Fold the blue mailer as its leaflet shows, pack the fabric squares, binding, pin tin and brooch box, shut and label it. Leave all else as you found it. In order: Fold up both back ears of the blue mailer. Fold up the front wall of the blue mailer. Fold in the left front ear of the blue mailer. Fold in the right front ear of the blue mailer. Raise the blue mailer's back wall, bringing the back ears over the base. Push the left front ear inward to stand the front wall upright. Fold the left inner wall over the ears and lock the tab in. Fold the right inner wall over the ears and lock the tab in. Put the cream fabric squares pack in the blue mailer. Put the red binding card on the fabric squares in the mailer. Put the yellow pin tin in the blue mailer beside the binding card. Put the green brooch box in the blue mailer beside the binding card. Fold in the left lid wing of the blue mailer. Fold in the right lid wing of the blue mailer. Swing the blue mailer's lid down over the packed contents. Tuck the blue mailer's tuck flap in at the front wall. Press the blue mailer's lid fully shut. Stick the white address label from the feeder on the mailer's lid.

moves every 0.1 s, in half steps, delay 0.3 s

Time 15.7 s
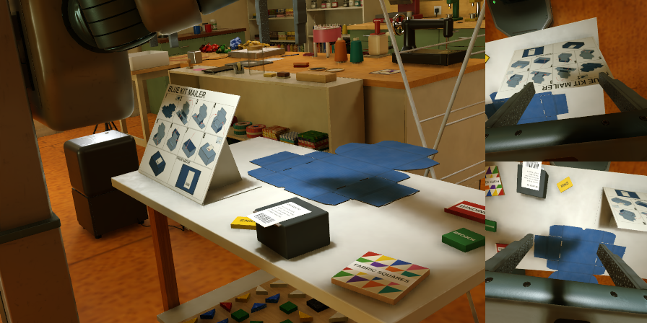C516 R519525571500600499447500585128e550471493 L440526648500600499447500585128e361472676

R514516506502500499460 L521516507499500498460
R532532510501500498460 L546532510501500498460
R556554513503500497460 L579552515501500496460
R572568519505500496464 L599566520503500495460
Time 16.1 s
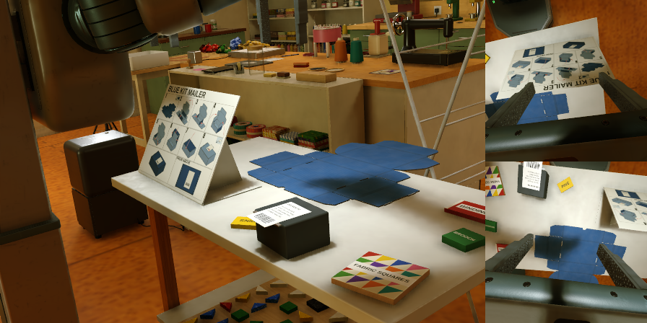C516 R519525570500600500447500585128e550471493 L440526647500600500447500585128e361472676

R580578525507500496500 L611576525502500493468e591502512
R580580527507500494500 L615580526502500493500e594504511
R579582528507500494500 L616582527502500493500e598510510
R580582527507500494500 L616582527502500491500e601512505
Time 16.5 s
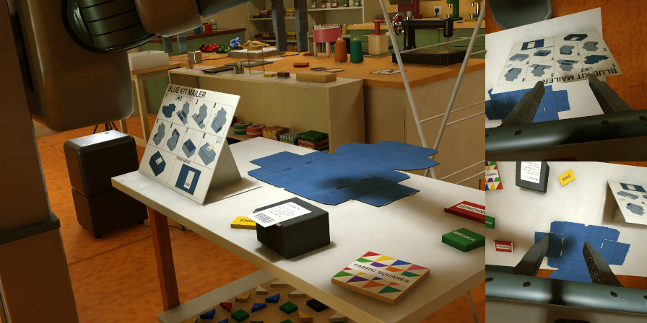C516 R526532573501600501447500585056e551476492 L450533650501600500447501585080e369472678

R582582527509500493500 L618582527502498491500e605522504
R582584527507500494500 L620582526502498491500e604522500
R582582527509500493500 L620582526502500491500
R582582527507500494500 L618582529504500491500
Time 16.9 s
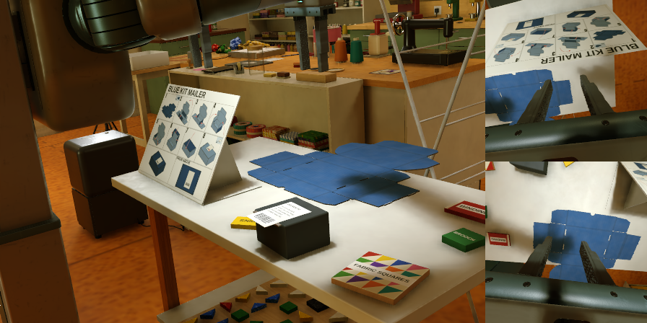C516 R539545578503600504447498585056e553485492 L468546654504600500447502585056e384473679

R582582527507500494500 L618580529
R583582529507500494500 L618580529504500491500
R581582529509500493500e496546522 L620580528
R581584529508500492500 L620582528502500491500e607552476
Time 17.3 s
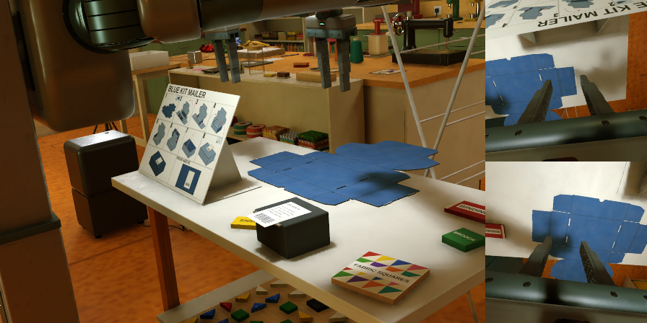C516 R552558582506600508447497585056e553493492 L487559659508600501447503585056e400477679

R580582527 L620582528504498491500e608550469
R582582527507500494500 L618580527504498491500
R582582527507500494500 L618580527504498491500
R580582527509500493500 L618580527502500491500
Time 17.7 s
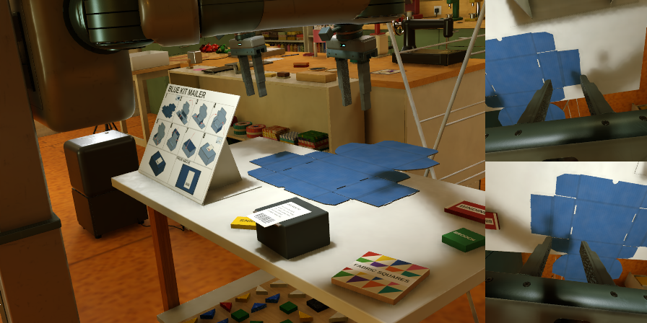C516 R565572587509599511447495585056e553501495 L506572664511599501447505585056e417484676

R579578528508500492500 L616578527502500491500
R574574525 L607574526
R560558520505500495500 L587558521504500493500
R542542515 L565542515e569548451
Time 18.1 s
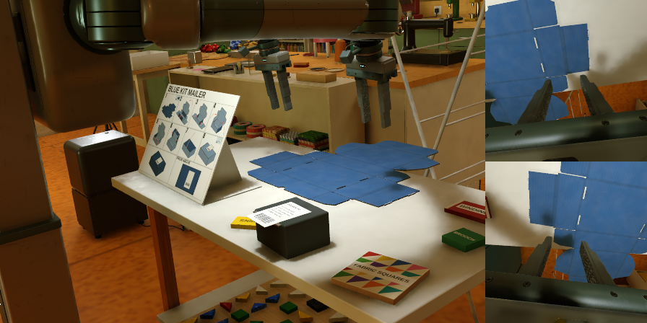C516 R578585592511598514447494584056e551509500 L525585668514599502446506584056e433493670

R523524508503500497500 L538522508e543526467
hold
L504500501501498498500
hold
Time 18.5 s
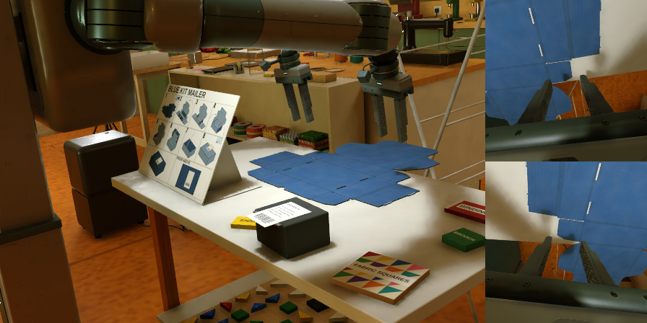C516 R589596595513598516446494584056e549515506 L540596672517598503447507584056e446504662

hold
hold
hold
L497496497
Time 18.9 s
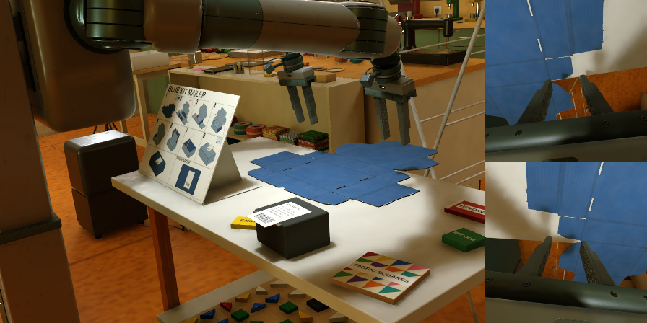C516 R590597596514597517446493584056e548516507 L542598672518598504446507584056e448504660

R496494495 L496494495
R496494495 L496494495
hold
hold
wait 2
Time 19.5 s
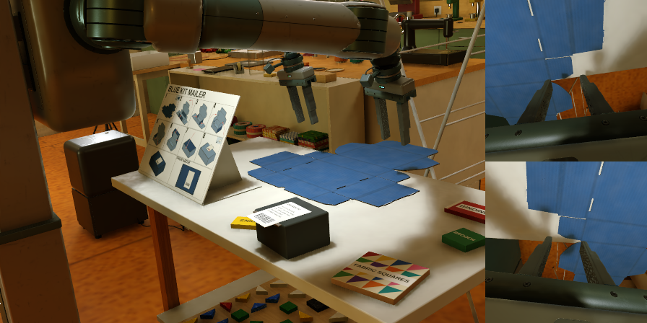C516 R590597596514597517446493584056e548516506 L542597672518598504446507584056e448504660

Le516488489
Le519476486
Le524466483
Le528470482
Re496504509 Le528470480
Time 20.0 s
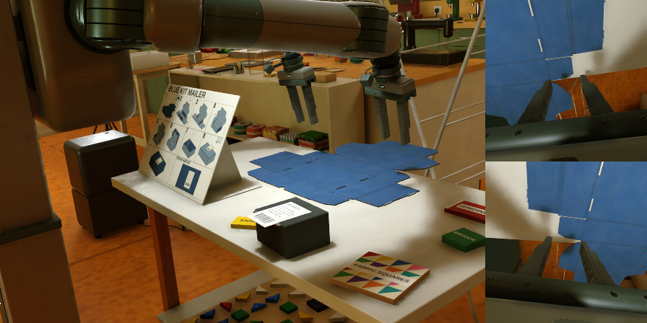C516 R590597596514597517446493584056e548516506 L542597672518598504446507584056e448504660

Le526476480
hold
hold
hold
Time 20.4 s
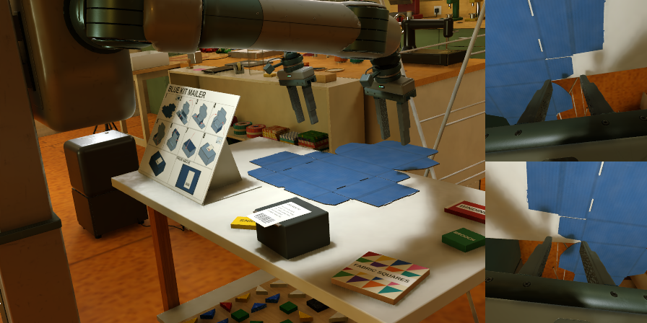C516 R590597596514597517446493584056e548516506 L542597672518598504446507584056e451497659

hold
R496528499 L498526494
R494560502501500502500 L500560492498502501500e513570488
R492598502 L501598487497502503500
R490618503499502504500 L501618487
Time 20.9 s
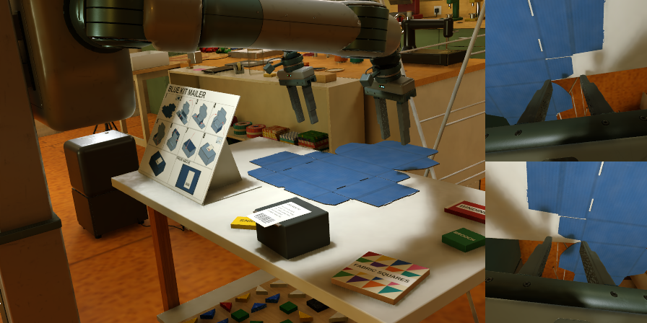C516 R590597596514597517446493584056e548516506 L542597672518598504446507584056e452494657

R490612503 L501612487497500503500
R490594501 L499594490498500501500
R494566500 L498566492
R496546499e475528530 L498546494
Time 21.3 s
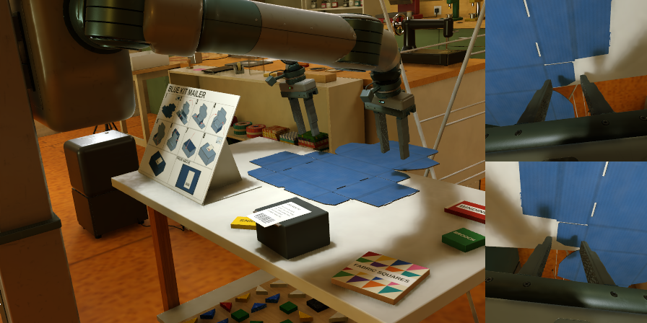C516 R590609596513598517446492584056e545523509 L542609671517599502447507584056e455506655

R498528499e482514526 L497528497
R498518499 L499518496
hold
hold
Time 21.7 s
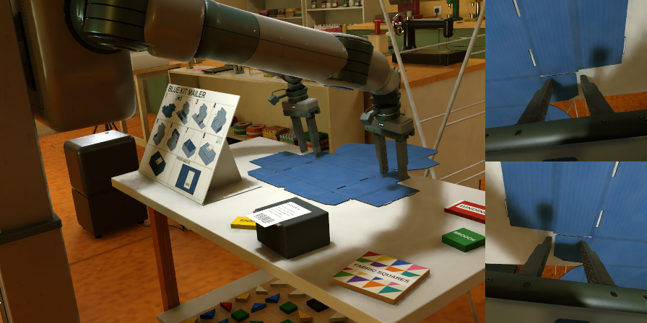C516 R589623597512598517447492585056e541531513 L543623670517599501447508584056e457517651

hold
hold
R496508501 L500508494
R493506504 L501506489
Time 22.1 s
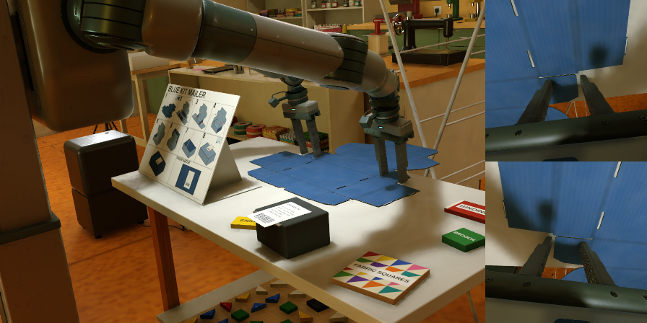C516 R589623597513598516447493585056e540531515 L543624670517599502447507584056e458518650

R490504509 L503504487
R489500512504500501500 L505500482497500497500
R489496512 L505496482
R489492512 L505492482
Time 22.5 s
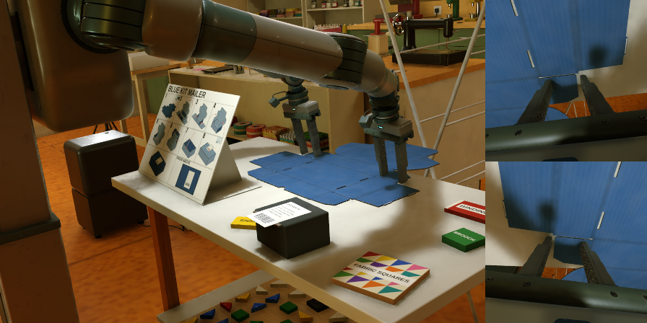C516 R589624597513598516447494585057e540531516 L543624670516599503447507584057e458518649

R491486507 L503486487
R491478505 L501480489
R491470507 L501472489
R490466507 L503466487e506480498
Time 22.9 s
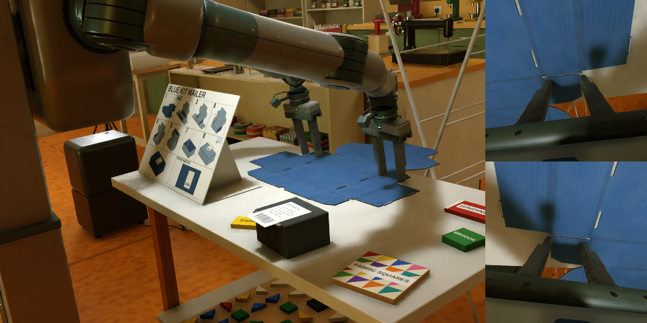C516 R588624598513598516447493585057e540531516 L544624668516599502447507584057e458517650

R488462510 L504462484
R487460512505498503500 L507458481497500497500
R484456517507498504500 L510456478495500495500
R481454522510500507500 L515454473490500493500
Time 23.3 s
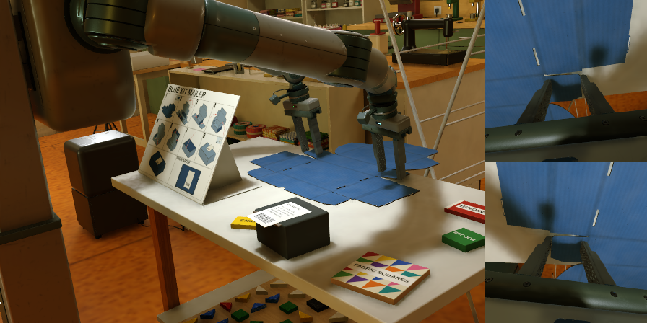C516 R588621599513598516447493585057e542529514 L544621668517599502447507584057e457515651

R476456532515500510500 L519456464485500490500
R470460542520500513500 L526460453480500487500
R463468554525500516500 L534468443475500484500
R456476564533498520500 L541476432469502480500
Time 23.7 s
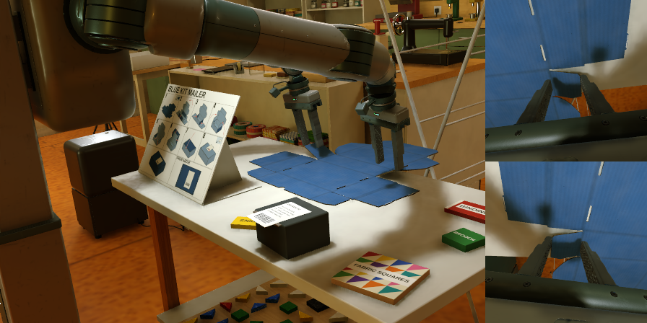C516 R587614600512598518447491584057e543526513 L545614667518598501447509584057e457509653

R454486573538498525500e492526502 L548488426464502475500
R455502577541498526500e486542502 L552502427459500472500
R461520574543500527500e482556495 L549520432456500471500
R467536566545502527500 L543536440458498468500
